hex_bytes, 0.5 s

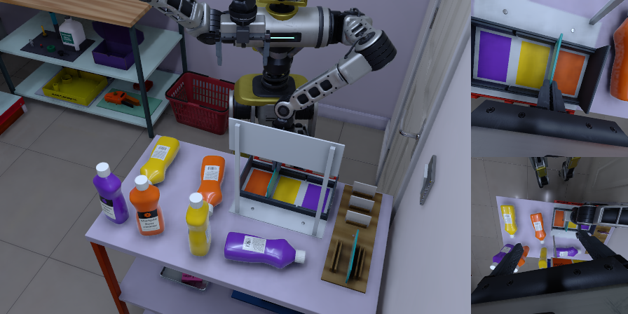R 19 681 1028, 0 100 0, 100 0 -1, 110. L 129 1037 970, -9 97 -24, -94 0 35, 3. Base. Camera 1103, 0 72 70, 100 0 0

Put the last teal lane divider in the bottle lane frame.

800800800800800800000800800800800800800D23800800800
